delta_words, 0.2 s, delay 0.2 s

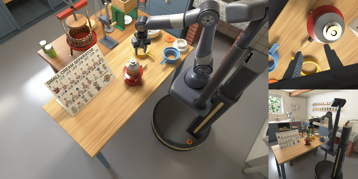R 49 891 818, -1 100 -1, -95 -1 -32, 48. Base. Camera 1155, 1 86 51, 100 -1 0

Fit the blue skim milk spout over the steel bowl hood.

R right 41 away 29 ccw 30 B500500500
